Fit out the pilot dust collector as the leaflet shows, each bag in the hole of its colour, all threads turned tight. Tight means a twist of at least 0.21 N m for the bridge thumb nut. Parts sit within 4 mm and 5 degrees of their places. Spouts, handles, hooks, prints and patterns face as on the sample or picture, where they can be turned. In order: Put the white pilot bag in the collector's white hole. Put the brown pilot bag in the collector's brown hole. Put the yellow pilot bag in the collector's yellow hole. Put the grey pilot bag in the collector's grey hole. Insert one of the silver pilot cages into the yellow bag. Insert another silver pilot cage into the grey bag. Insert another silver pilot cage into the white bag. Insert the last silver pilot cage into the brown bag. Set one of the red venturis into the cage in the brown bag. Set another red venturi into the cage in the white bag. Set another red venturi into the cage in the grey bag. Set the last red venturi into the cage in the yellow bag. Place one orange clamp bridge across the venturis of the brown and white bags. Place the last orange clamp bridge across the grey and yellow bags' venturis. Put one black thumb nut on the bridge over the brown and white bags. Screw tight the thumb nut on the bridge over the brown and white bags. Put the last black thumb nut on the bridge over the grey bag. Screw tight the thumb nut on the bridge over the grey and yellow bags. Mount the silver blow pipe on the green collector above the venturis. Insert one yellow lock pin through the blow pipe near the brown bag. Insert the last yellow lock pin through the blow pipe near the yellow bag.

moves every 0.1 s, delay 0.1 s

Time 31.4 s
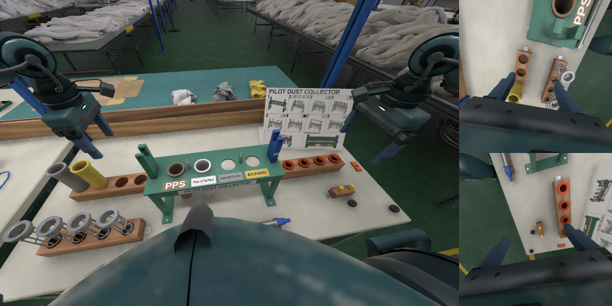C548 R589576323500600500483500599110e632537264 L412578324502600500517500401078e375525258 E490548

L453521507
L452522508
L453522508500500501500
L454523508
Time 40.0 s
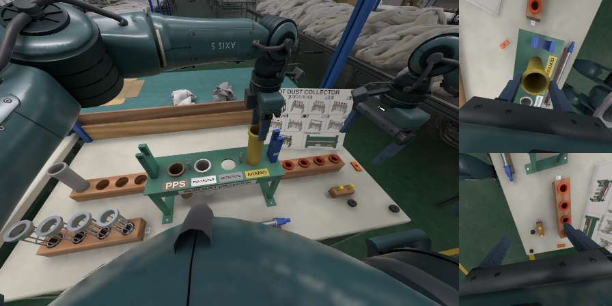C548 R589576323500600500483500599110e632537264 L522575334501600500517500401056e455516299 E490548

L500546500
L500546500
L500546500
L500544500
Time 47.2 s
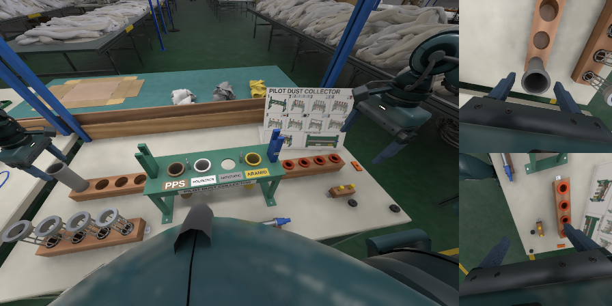C548 R589576323500600500483500599110e632537264 L349612328500600500517500401078e374537260 E490548

hold
L500500500
hold
hold
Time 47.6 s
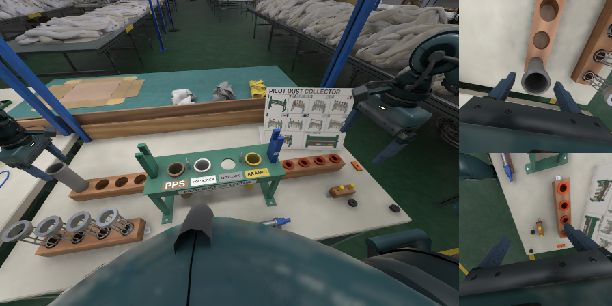C548 R589576323500600500483500599110e632537264 L349612328500600500517500401078e375537260 E490548

hold
hold
hold
hold
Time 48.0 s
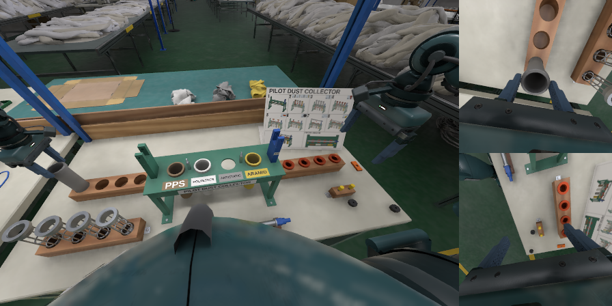C548 R589576323500600500483500599110e632537264 L349612328500600500517500401056e374537260 E490548

hold
L500498500
L500490500
L500480500
L501471500
L502467500
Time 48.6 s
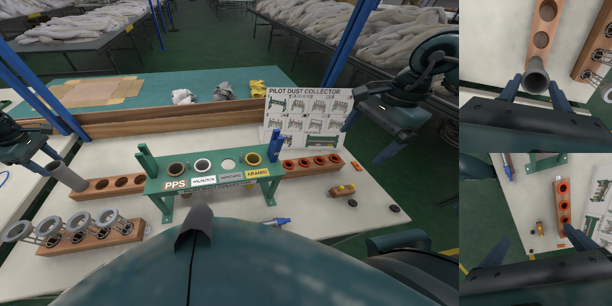C548 R589576323500600500483500599110e632537264 L349608328500600500517500401056e374535259 E490548

L507471501
L515478502
L528479504
L540475507
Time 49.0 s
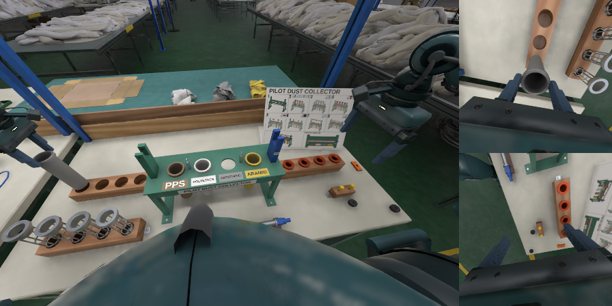C548 R589576323500600500483500599110e632537264 L352596329500600500517500401056e373531257 E490548

L547473508
L549474508
L550474508e505485506
L550474508e508482511
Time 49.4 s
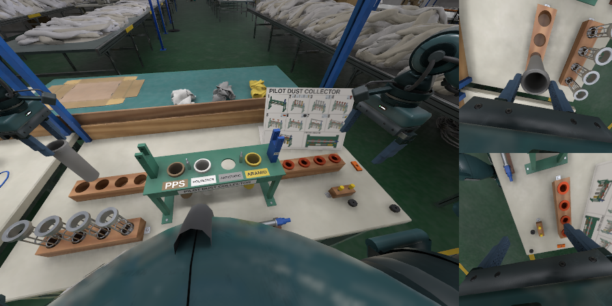C548 R589576323500600500483500599110e632537264 L371585332500600500517500401056e374526257 E490548

L550474509e510484514
L550475510
L550474510
L549474510
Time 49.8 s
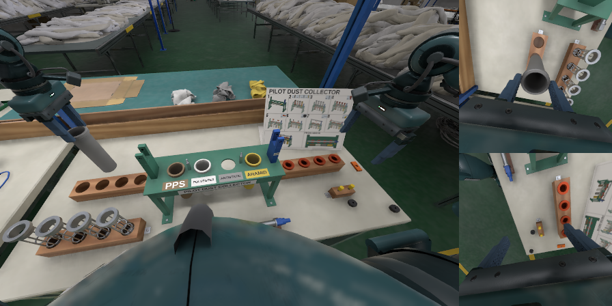C548 R589576323500600500483500599110e632537264 L392575335500600500517500401056e378520262 E490548

L549474511
L550475511
L551476510e524482521
L551479508
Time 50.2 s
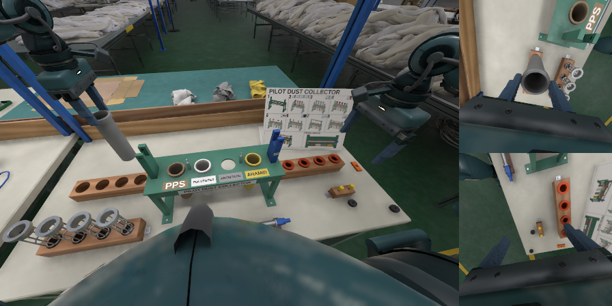C548 R589576323500600500483500599110e632537264 L413564340501600500517500401056e385514270 E490548

L553483504
L554487501
L556491497
L556494494
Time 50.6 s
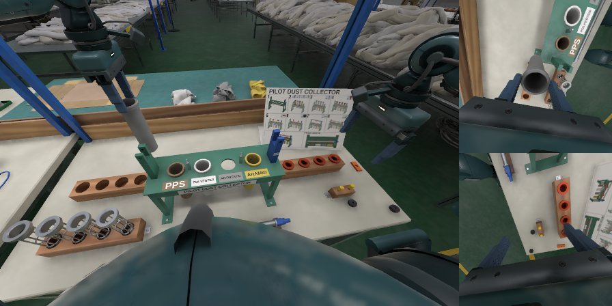C548 R589576323500600500483500599110e632537264 L435556342500600500517500401056e396508278 E490548

L556497492e527489514
L556498491
L555499489
L555500489500500500500
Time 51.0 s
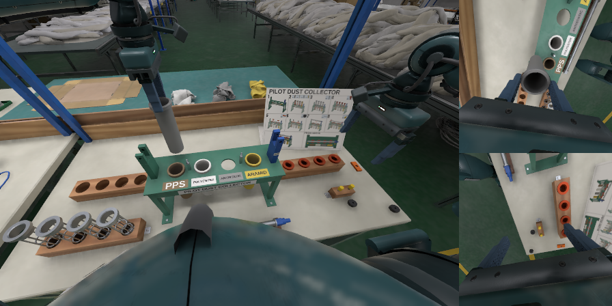C548 R589576323500600500483500599110e632537264 L459555339500600500517500401056e407504285 E490548

L555501489
L556502488
L554504488
L549505489e536496507
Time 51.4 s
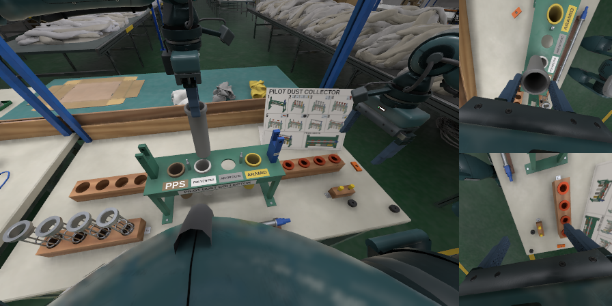C548 R589576323500600500483500599110e632537264 L483555334500600500517499401056e422502290 E490548

L537506491
L524506494
L511504497
L503502500
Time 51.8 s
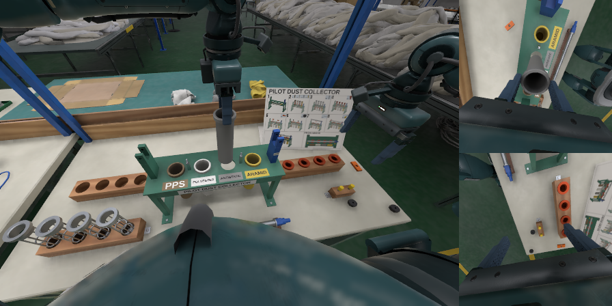C548 R589576323500600500483500599110e632537264 L499558330500600500517500401056e434502293 E490548

L500500500
hold
hold
hold
L500506500
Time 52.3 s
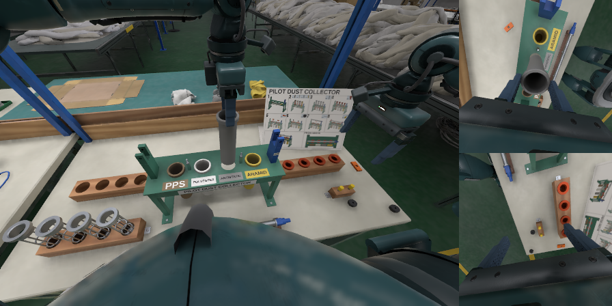C548 R589576323500600500483500599110e632537264 L500558330501600500517499401056e435502293 E490548

L500511501
L500514501
L500514501
L500514500
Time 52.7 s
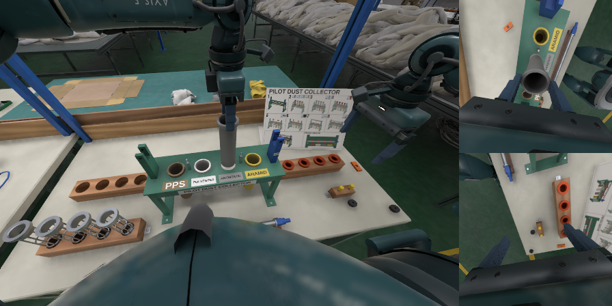C548 R589576323500600500483500599110e632537264 L500563330501600500517499401056e434503294 E490548

L500513500
L500511500
L500513500
L500511500500500500500
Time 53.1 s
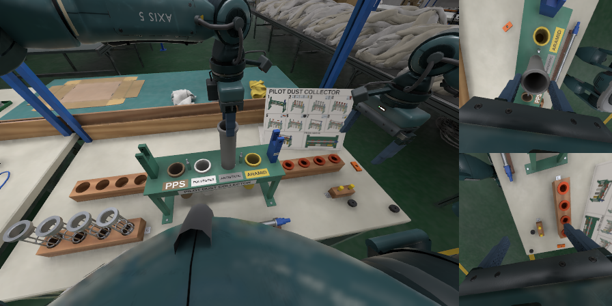C548 R589576323500600500483500599110e632537264 L500567330501600500517500401056e434505295 E490548

hold
hold
hold
L500511500
L500520500
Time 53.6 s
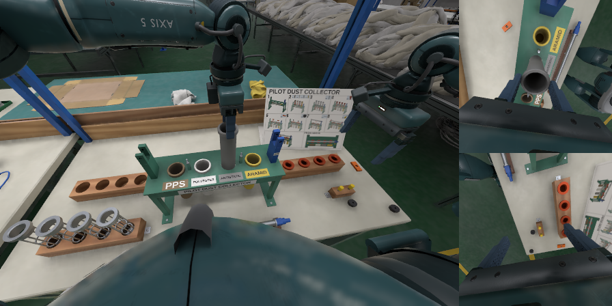C548 R589576323500600500483500599110e632537264 L500568330501600500517500401056e434506295 E490548

L499530500
L499537501
L500541501
L500541500
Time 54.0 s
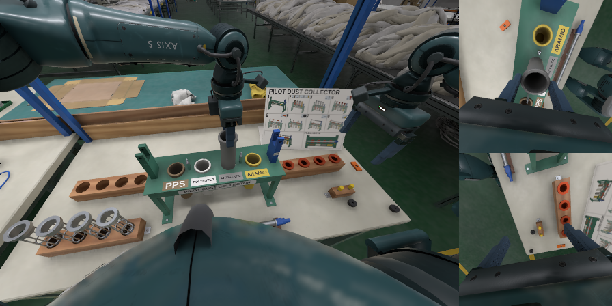C548 R589576323500600500483500599110e632537264 L500578330501600500517500401056e434511297 E490548

L500541500
L499540501e503516505
L499538501
L499534501
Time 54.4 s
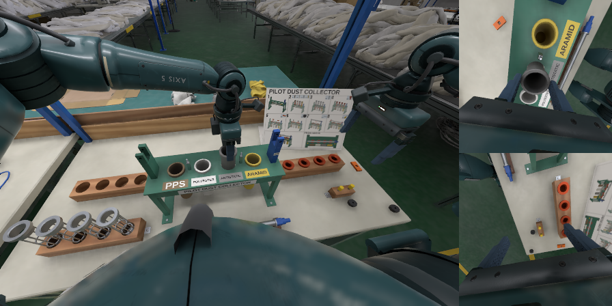C548 R589576323500600500483500599110e632537264 L500593330501600500517500401056e435517300 E490548

L499528501
L500523501
L500519501
L499516501
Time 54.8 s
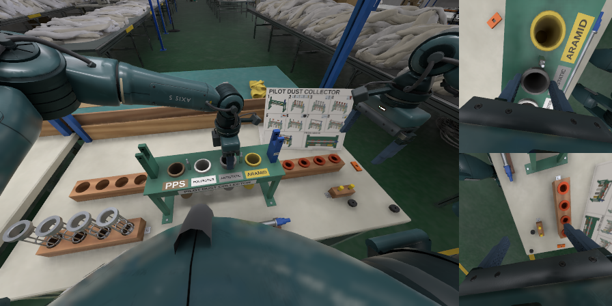C548 R589576323500600500483500599110e632537264 L500603330501600500517500401056e436522301 E490548

L499511501
hold
L499504501
L499501501
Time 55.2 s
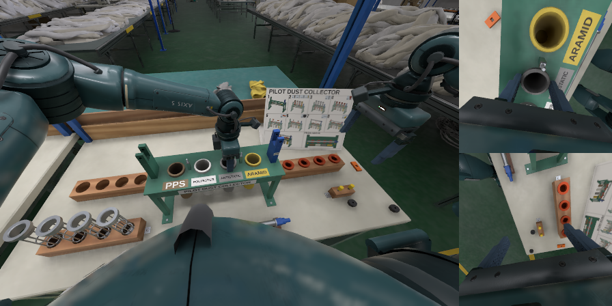C548 R589576323500600500483500599110e632537264 L500605330501600500517500401056e436524302 E490548

L499500501
hold
hold
L499500501500500500516
hold
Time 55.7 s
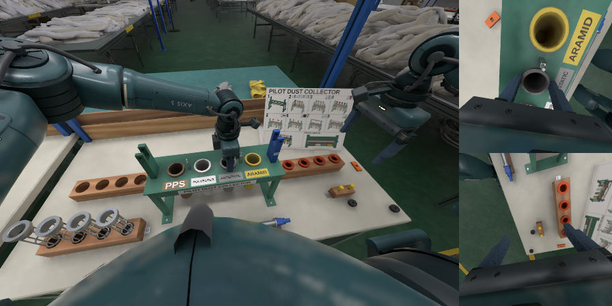C548 R589576323500600500483500599110e632537264 L500605330501600500517500401056e436524301 E490548

hold
hold
L501496499
L501489499
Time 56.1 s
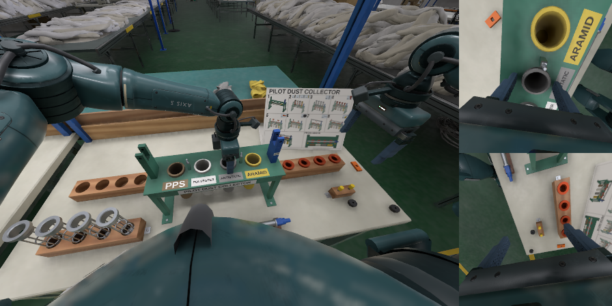C548 R589576323500600500483500599110e632537264 L500605330501600500517500401072e436524301 E490548

L497484495500500500503
L490484490
L479485482
L468486474
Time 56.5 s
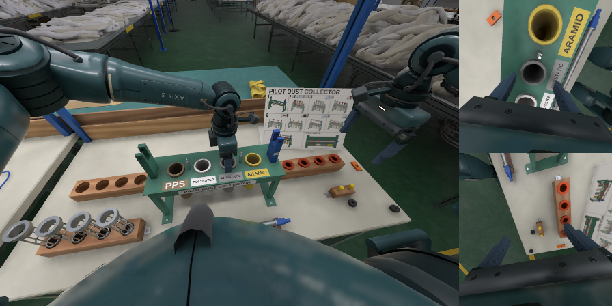C548 R589576323500600500483500599110e632537264 L497599327501600500517500401075e433520300 E490548

L462487469
L459488466e458481479
L458489465
L457489465
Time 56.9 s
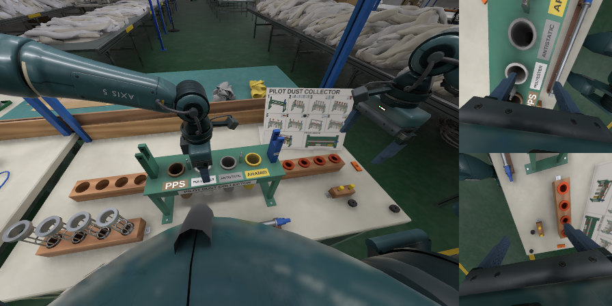C548 R589576323500600500483500599110e632537264 L481593314501600500517500401075e416513293 E490548

L455491467499500501500
L453493469
L451498475
L449504481e456506459
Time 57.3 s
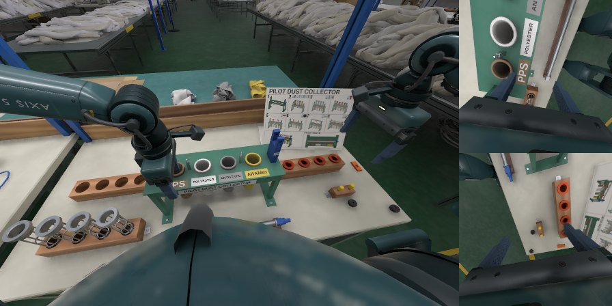C548 R589576323500600500483500599110e632537264 L463590300501600500517500401075e397509280 E490548

L447510485e460511457
L447512487e462517454
L446514487
L447514488e468532448
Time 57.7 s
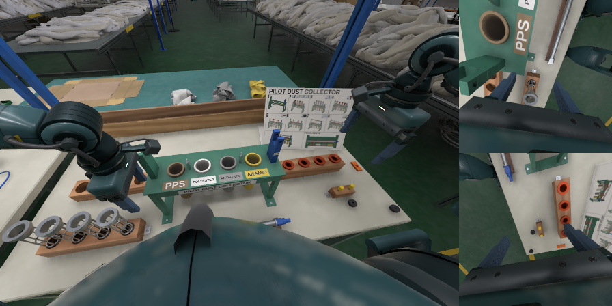C548 R589576323500600500483500599110e632537264 L440594294501600500517500401075e379514262 E490548

L449515488e473538447
L451516488e482535450
L458516490
L471514493
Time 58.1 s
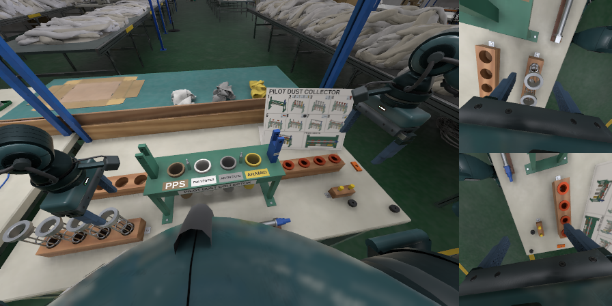C548 R589576323500600500483500599110e632537264 L419600289501600500517500401075e368529239 E490548

L484510497
L494505499
hold
hold
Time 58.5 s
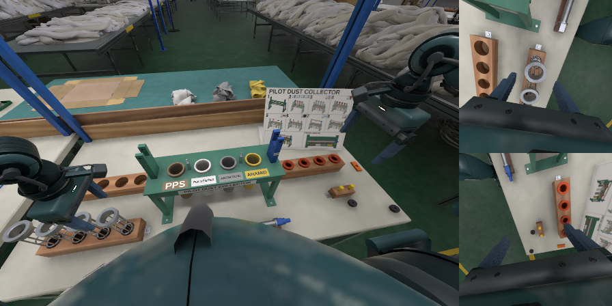C548 R589576323500600500483500599110e632537264 L413604288501600500517500401075e366533231 E490548

L501507500
L501514500
L501518500e500506505
L501519500
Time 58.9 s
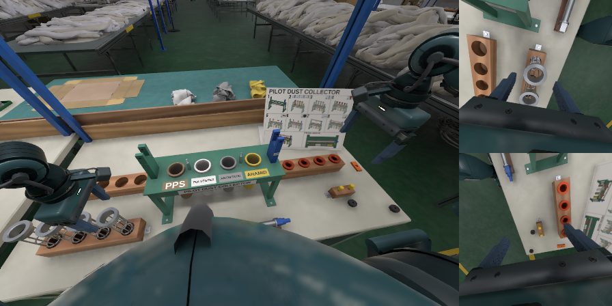C548 R589576323500600500483500599110e632537264 L414608288500600500517500401075e367534232 E490548

L501518500
L500514500
L499508501
L500503500
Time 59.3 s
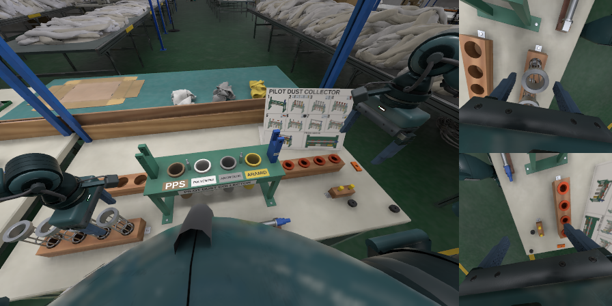C548 R589576323500600500483500599110e632537264 L414614287501600500517500401075e367536234 E490548

L500500500
L500500500500500500473
hold
hold
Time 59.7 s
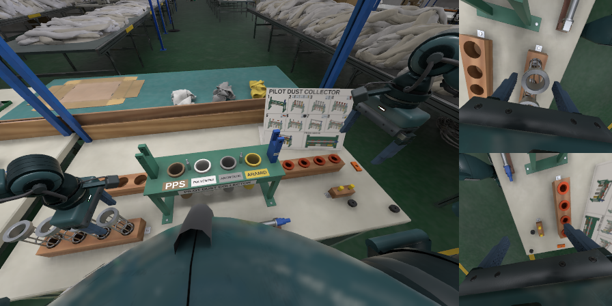C548 R589576323500600500483500599110e632537264 L414615288501600500517500401066e367536234 E490548

hold
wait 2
L500498500
L500490500
L500481500
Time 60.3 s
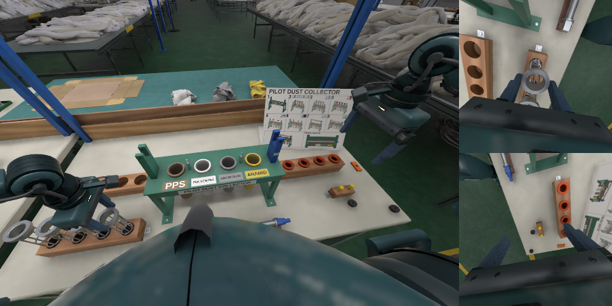C548 R589576323500600500483500599110e632537264 L414615288501600500517500401054e367536234 E490548

L501472500
L501467500
L505470501
L512477502
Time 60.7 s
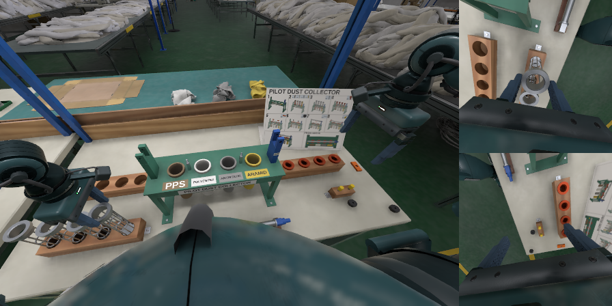C548 R589576323500600500483500599110e632537264 L414604288501600500517500401054e366535231 E490548

L524477503
L535474504e508480533
L543471505
L545471506
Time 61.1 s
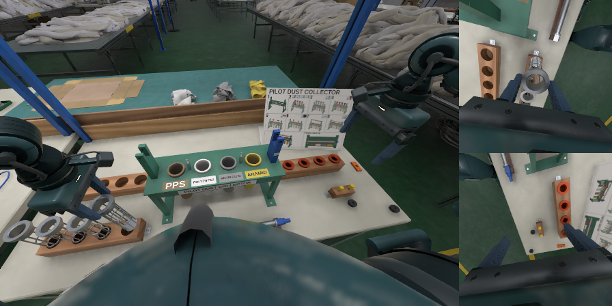C548 R589576323500600500483500599110e632537264 L423594289500600500517500401054e368529239 E490548

L546471506
L546471506e524471541
L547471506e530469540
L547471507e532471537
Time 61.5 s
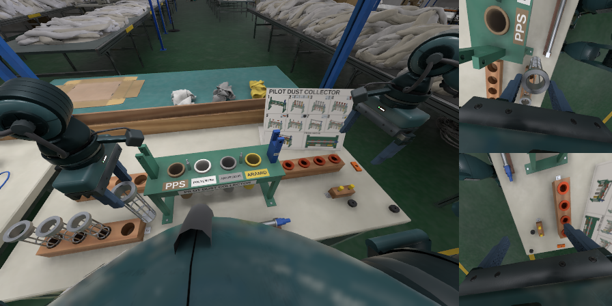C548 R589576323500600500483500599110e632537264 L442581291500600499517499401054e376518257 E490548

L547472507e535473534
L546472508e537475530
L546472510e539477527
L546473512e541479524
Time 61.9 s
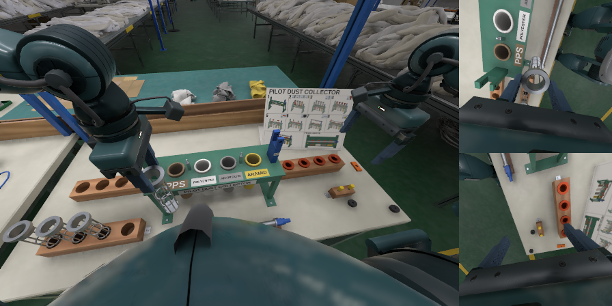C548 R589576323500600500483500599110e632537264 L462569294500600499517499401054e391506272 E490548

L545475517e541483522
L543477523e542487520
L541478528e542491519
L540479530e543493517
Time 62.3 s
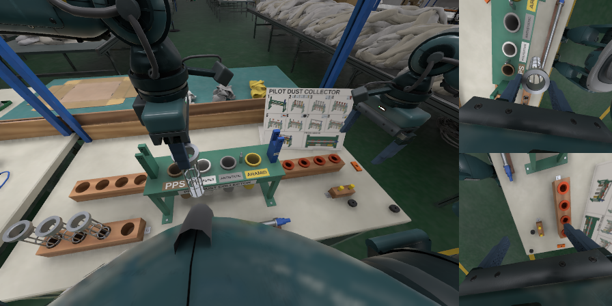C548 R589576323500600500483500599110e632537264 L481558301500600499517499401054e409498282 E490548

L540481531e543495515
L540482533e546498513
L540484533e548500511
L540487533
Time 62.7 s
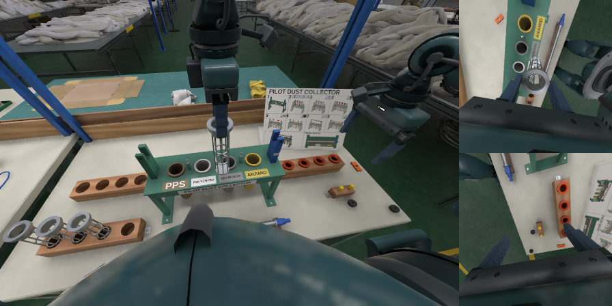C548 R589576323500600500483500599110e632537264 L498550315500600499517499401054e428496289 E490548

L541494534
L540503533
L532515527
L522524519
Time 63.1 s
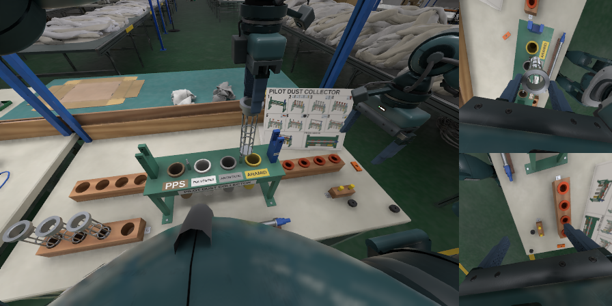C548 R589576323500600500483500599110e632537264 L516548328500600499517499401054e450500292 E490548

L511526512
L504522505
L500512502
L499504500
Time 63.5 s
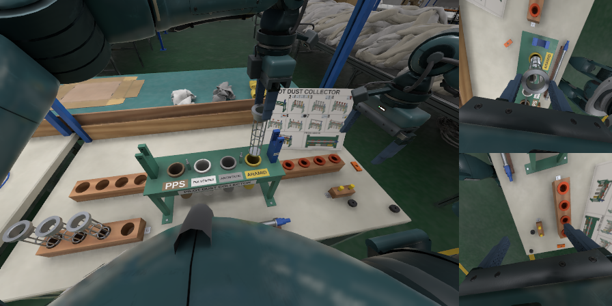C548 R589576323500600500483500599110e632537264 L522558334500600500517500401054e458506295 E490548

hold
hold
L500505500
L500511500
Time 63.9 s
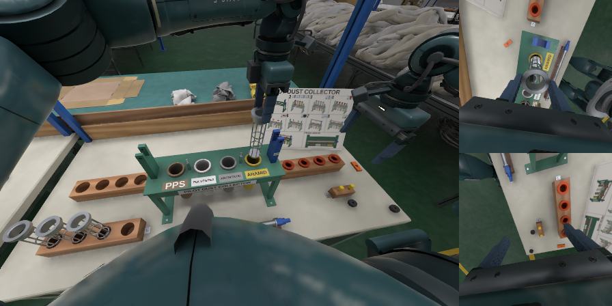C548 R589576323500600500483500599110e632537264 L522559334500600500517500401054e458507295 E490548

L499516500
L499517500
L500519500
L500522499499500500500
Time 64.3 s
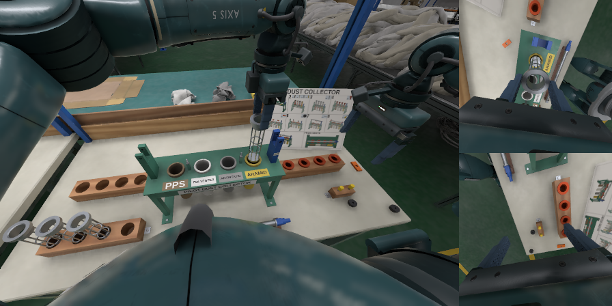C548 R589576323500600500483500599110e632537264 L522565334500600500517500401054e457509296 E490548

L500529500
L500537500
L500543500
L500544500e500519505
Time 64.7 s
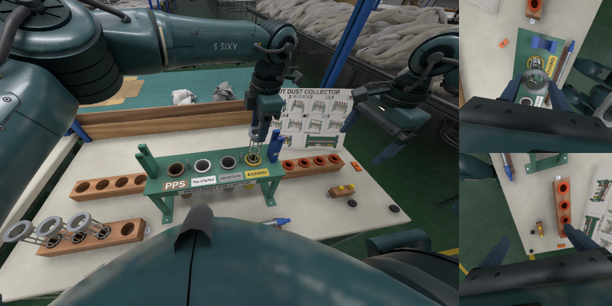C548 R589576323500600500483500599110e632537264 L522577334500600499517499401054e456515298 E490548

L500543500e501519504
L500538500e502517503
L500530500
L500522500
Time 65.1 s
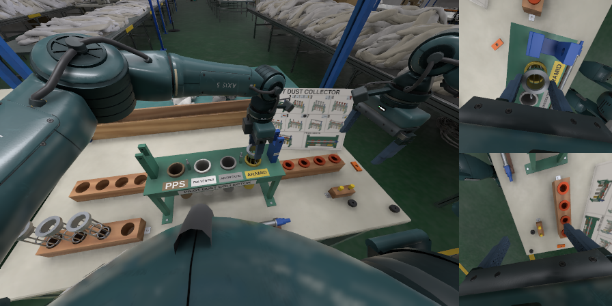C548 R589576323500600500483500599110e632537264 L522596334500600499517499401054e457523300 E490548

L500516500
L500512499
hold
hold
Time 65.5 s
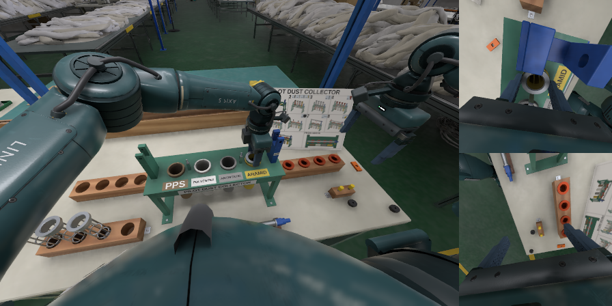C548 R589576323500600500483500599110e632537264 L522603334500600499517499401054e458527301 E490548

hold
L500500500500500500500
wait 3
L500500500500500500516
hold
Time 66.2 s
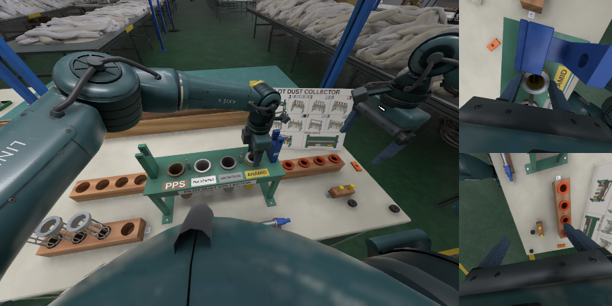C548 R589576323500600500483500599110e632537264 L522603334500600499517499401054e457527301 E490548

hold
hold
hold
L500494500
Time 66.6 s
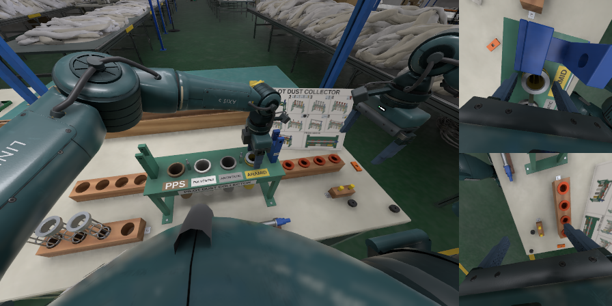C548 R589576323500600500483500599110e632537264 L522603334501600499517499401070e457527301 E490548

L499487499500500500506
L493484496
L484486492
L470488488
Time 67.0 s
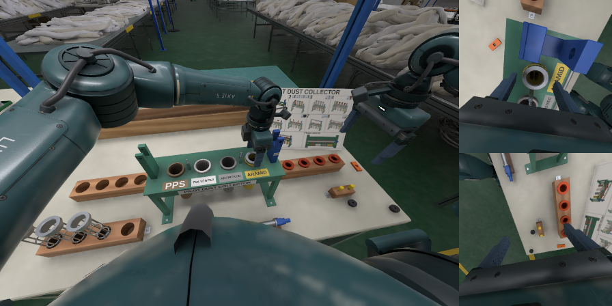C548 R589576323500600500483500599110e632537264 L521599333501600499517499401076e455525301 E490548

L457489484
L450489480
L449490478
L449492477
